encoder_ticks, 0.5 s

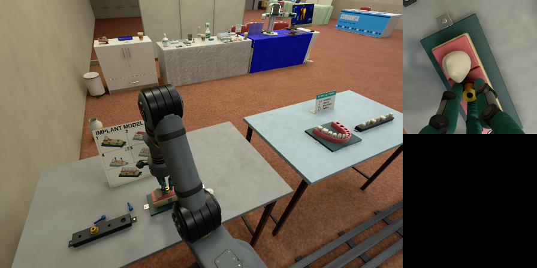R joints -3 6 28 128 -8 28 73, 506 -4 89, -1 0 -100, 99 15 -1, 20. Torso joints 769. Base. Camera 12 124 813, 65 -41 -64, -53 -85 0
2011,2111,2367,3507,1959,2368,2875,20,769,0,0,2048

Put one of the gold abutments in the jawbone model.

2016,2105,2368,3506,1960,2370,2840,10,769,0,0,2048
